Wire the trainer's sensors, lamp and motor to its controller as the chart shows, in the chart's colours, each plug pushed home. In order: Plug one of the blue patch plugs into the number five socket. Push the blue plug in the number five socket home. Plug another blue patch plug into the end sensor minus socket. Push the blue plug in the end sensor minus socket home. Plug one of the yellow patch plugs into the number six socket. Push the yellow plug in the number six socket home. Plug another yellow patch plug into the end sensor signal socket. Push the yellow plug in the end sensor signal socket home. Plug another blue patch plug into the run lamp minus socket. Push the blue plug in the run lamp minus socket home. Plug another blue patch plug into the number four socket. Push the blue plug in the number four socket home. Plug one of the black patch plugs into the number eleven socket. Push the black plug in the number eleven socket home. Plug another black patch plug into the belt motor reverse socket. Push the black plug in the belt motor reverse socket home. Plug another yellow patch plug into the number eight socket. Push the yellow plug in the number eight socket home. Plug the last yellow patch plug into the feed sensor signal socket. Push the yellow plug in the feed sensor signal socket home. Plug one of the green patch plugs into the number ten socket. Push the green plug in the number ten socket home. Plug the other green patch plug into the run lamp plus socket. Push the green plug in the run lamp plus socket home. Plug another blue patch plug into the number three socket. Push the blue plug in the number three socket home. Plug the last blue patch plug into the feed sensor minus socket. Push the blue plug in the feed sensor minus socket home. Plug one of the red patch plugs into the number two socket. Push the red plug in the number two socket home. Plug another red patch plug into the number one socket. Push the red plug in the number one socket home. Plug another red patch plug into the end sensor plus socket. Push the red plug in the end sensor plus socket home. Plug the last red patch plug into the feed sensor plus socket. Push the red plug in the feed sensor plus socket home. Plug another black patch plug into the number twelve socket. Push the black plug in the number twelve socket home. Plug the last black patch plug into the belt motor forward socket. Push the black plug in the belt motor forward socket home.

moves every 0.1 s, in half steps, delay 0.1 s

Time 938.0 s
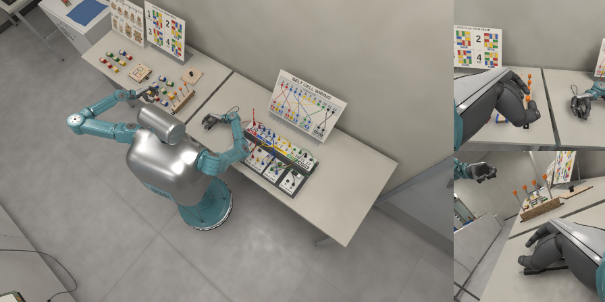C565 R414884468420539453449499586014t515526624i516567625m506544575e477854402 L349830491567571477468500405009t518470606i518436608m506457574e263783425

hold
hold
hold
R502500500500500500500
Re510492503
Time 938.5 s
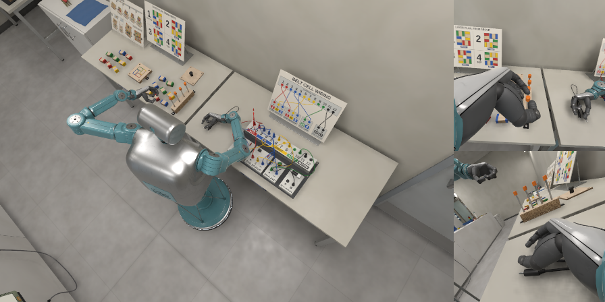C565 R414884469420539454449499586014t515526624i516567625m506544575e477854402 L349830491567571477468500405009t518470606i518436608m506457574e263783425

Re515488506
R500500500
hold
hold
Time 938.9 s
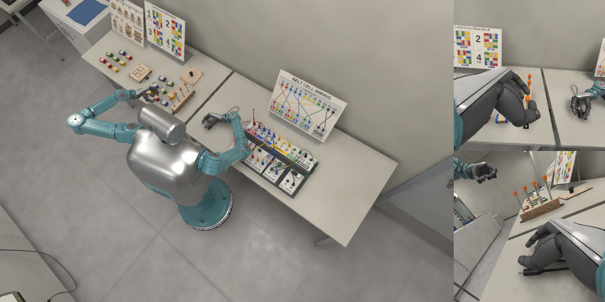C565 R415884469421539454449499586014t515526624i516567625m506544575e479852402 L349830491567571477468500405009t518470606i518436608m506457574e263783425

hold
hold
R505500476498500502500t500503500i500497500
R515498461496500502500t500507499i500495499m500500499
R537492490t500502500i500499500m499500500
